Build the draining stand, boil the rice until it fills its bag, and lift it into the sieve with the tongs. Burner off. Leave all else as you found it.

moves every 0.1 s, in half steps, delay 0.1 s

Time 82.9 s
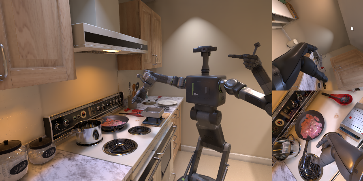C509 R489578576435559452492558581022t515521624i515573626m506543575r490540566l479539560e525532651 L635500476403483482484489598096t515512623i521394624m504394625r487393622l472396602e708576495

R450524596493528500500
R451524597495528503500t500501500i500497500
R454524598498526504500t500505500i500494499m500500499l500500499
R455524600500526504500t500501500i500498499e511514557
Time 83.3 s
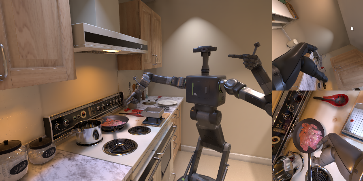C509 R478583596426556463508562578021t515522624i515571626m506543575r490540566l479539560e525538665 L635500476403483482484489598096t515512623i521394624m504394625r487393622l472396602e708576495

R457524599503524505500t500501500
R459524598504522507500t499500500i500501500
R462526600506520506500m500500501
R463524602509520506500t500501500
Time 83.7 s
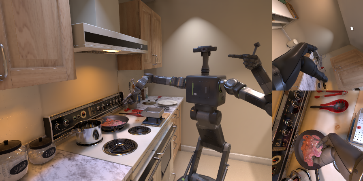C509 R469589617419553477518561577018t515524624i516570625m506543574r490540566l478539559e527542677 L635500476403483482484489598096t515512623i521394624m504394625r487393622l472396602e708576495

R465524601514518508500
R468524601517516508500
R471526602520514509500
R472524601522514510500
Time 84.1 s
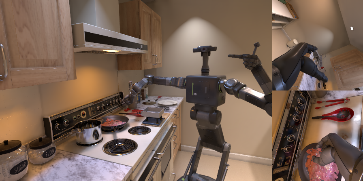C509 R461594638414550492524555580017t515524624i516570625m506543575r490540566l479539559e530546686 L635500476403483482484489598096t515512623i521394624m504394625r487393622l472396602e708576495

R476526603527512509500
R476524603530510510500
R478526602530510510500e513512522
R479526604530510510500e511512519
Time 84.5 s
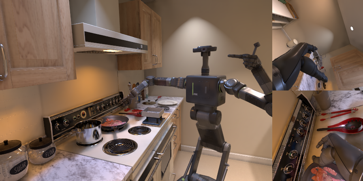C509 R456600660411544508528540587017t515524624i516570625m506543575r490540566l479539559e534551692 L635500476403483482484489598096t515512623i521394624m504394625r487393622l472396602e708576495

R481526603532508511500e511510514
R480526606534510510500e506512513
R478524602531510509500e503516505
R480526601531508509500e503518501
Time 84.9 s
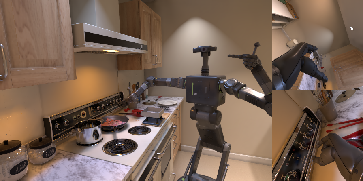C509 R451605683409534523531522592017t515524624i516570625m506543575r490540566l479539559e536553696 L635500476403483482484489598096t515512623i521394624m504394625r487393622l472396602e708576495

R481526600530508510500e499518494
R481524596530508510500
R485518575523506507500
R491512550515504505500
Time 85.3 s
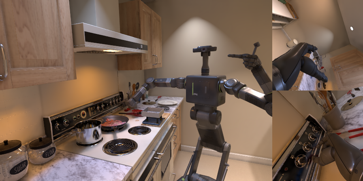C509 R447610704408522534536504593017t515524624i516570625m506543575r490540566l479539559e535556695 L635500476403483482484489598096t515512623i521394624m504394625r487393622l472396602e708576495

R495506526508504502500e500516496
Re498510497
hold
hold
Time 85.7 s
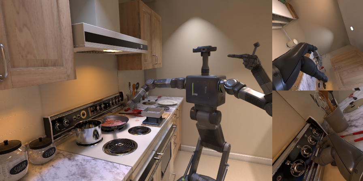C509 R446611709409519537537500593017t515524624i516570625m506543575r490540566l479539559e534559693 L635500476403483482484489598096t515512623i521394624m504394625r487393622l472396602e708576495

hold
R502498499
hold
R502498499
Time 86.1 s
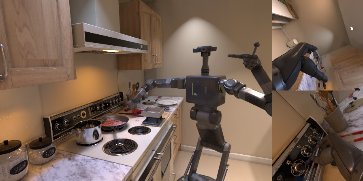C509 R446611709409519537537500593017t515524624i516570625m506543575r490540566l479539559e534559693 L635500476403483482484489598096t515512623i521394624m504394625r487393622l472396602e708576495

R502498496
hold
hold
hold
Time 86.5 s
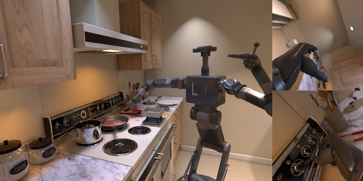C509 R446611709409519537537500593017t515524624i516570625m506543575r490540566l479539559e534559693 L635500476403483482484489598096t515512623i521394624m504394625r487393622l472396602e708576495

R489500505t500504500i500497500
R477502512501500502500i500496500
R465504519
R462504523t500507499i500494499m500500499r500500499
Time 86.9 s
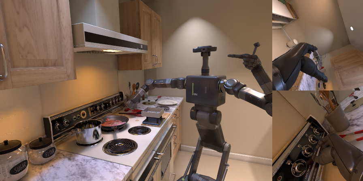C509 R443612710409518537537500593013t515527624i516567625m506543575r490540566l479539559e533560691 L635500476403483482484489598096t515512623i521394624m504394625r487393622l472396602e708576495

R466502521t500501500i500499500m500501500r500501500
R474502516t500506499i500494499m500500499r500500499
R486500508t499497501i499501501m500500501r499500500
Rt500497500
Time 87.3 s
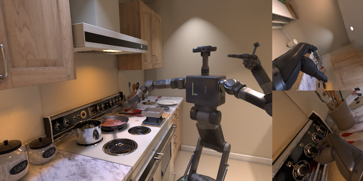C509 R436613714409518537537500593006t515532624i516563625m506543574r490540566l479539559e531562686 L635500476403483482484489598096t515512623i521394624m504394625r487393622l472396602e708576495

hold
Rt500503500i500497500
Rt500505500i501494500r501500500
Ri501494500
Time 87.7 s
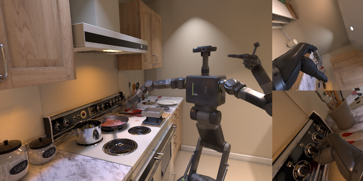C509 R436613714409518537537500593008t515530624i515563626m506543575r489540566l478539559e530563685 L635500476403483482484489598096t515512623i521394624m504394625r487393622l472396602e708576495

Rt500505500i501494500
Rt500504500i501494500
Rt500504500i501494500
Rt500504500i500497500
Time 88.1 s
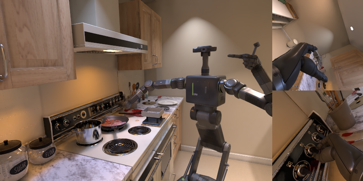C509 R436613715409518537537500593000t515536624i516556626m506543575r490540566l478539559e530563686 L635500476403483482484489598096t515512623i521394624m504394625r487393622l472396602e708576495

Rt500504500i500499499
Rt500501500i500496499
Rt501510496i502485495m500500498r500500499
Rt502519491i504474489m500500497r500500497l501500497
